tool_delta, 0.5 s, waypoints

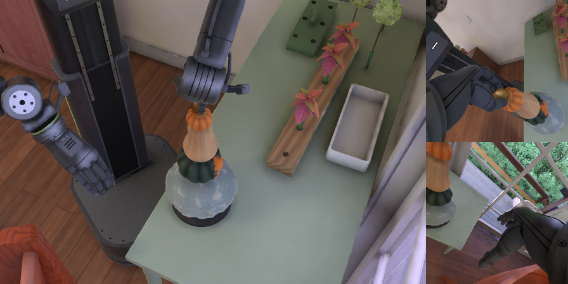R -241 805 497, 0 100 1, 84 0 -55, 81, tips 13 -10 103, 18 89 104, 3 89 105, -11 91 102, -24 88 86. L -27 763 637, -2 100 -1, 21 0 -98, 20, tips 14 -22 105, 20 -54 105, 5 -55 105, -9 -35 47, -18 -35 43. Base. Camera 1179, 0 82 58, 100 0 0

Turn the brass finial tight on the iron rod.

R500500500499500499500t500500500i500500500m500500500r500500500l501500500 L501501499500501510485t498481494i498509497m499507497r500500500l501501501 B500499500
